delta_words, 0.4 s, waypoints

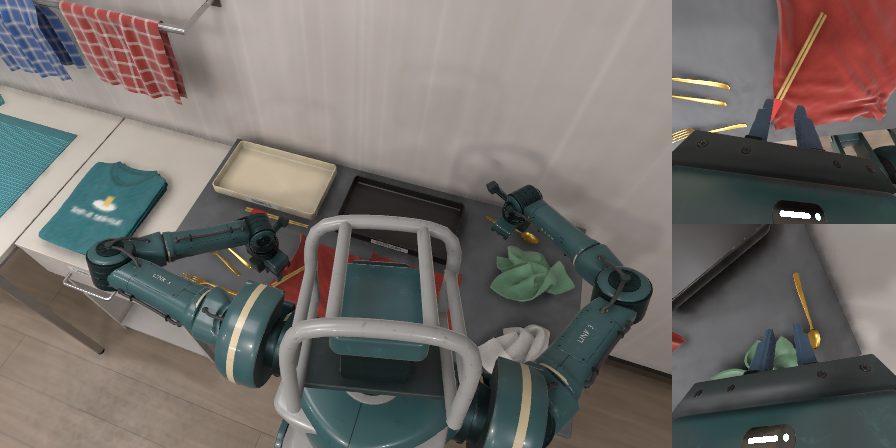R 435 1032 671, 11 95 28, 66 -28 70, 26. L -194 1044 547, 1 100 0, 75 -1 -66, 30. Base. Camera 1122, -2 83 56, 100 3 0

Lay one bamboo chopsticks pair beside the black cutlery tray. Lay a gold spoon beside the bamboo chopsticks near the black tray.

R right 50 down 27 away 30 tipaway 2 ccw 6 tipright 3 L left 38 down 17 near 21 cw 15 open 6
